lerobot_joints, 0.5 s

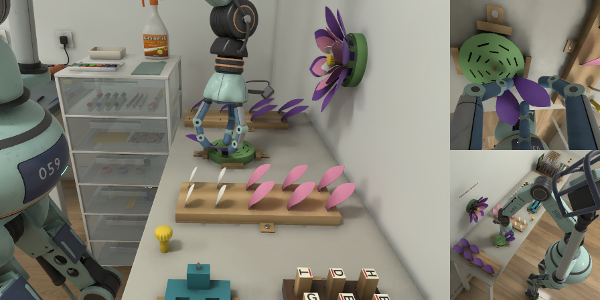R joints -21 34 113 -20 34 142, 397 123 58, -4 -18 -98, -23 -96 18, 49, tips 0 -31 146, 29 17 147, -29 16 146. Torso joints 290. Base. Camera 481 -534 365, -10 89 -44, 99 13 3
{"j1.pos": -21.3, "j2.pos": 34.0, "j3.pos": 113.0, "j4.pos": -20.1, "j5.pos": 34.4, "j6.pos": 142.2, "grip.pos": 35, "thumb_x.pos": 0.0, "thumb_y.pos": -31.0, "thumb_z.pos": 145.9, "index_x.pos": 29.3, "index_y.pos": 16.9, "index_z.pos": 146.6, "middle_x.pos": -29.0, "middle_y.pos": 15.9, "middle_z.pos": 146.4, "t1.pos": 290.0, "forward.pos": 0.0, "left.pos": 0.0, "turn_left.pos": 0.0}

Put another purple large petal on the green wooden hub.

{"j1.pos": -21.3, "j2.pos": 34.0, "j3.pos": 113.0, "j4.pos": -20.1, "j5.pos": 34.4, "j6.pos": 142.1, "grip.pos": 41, "thumb_x.pos": 0.0, "thumb_y.pos": -37.2, "thumb_z.pos": 146.1, "index_x.pos": 32.3, "index_y.pos": 18.9, "index_z.pos": 146.5, "middle_x.pos": -32.0, "middle_y.pos": 19.0, "middle_z.pos": 146.4, "t1.pos": 290.0, "forward.pos": 0.0, "left.pos": 0.0, "turn_left.pos": 0.0}
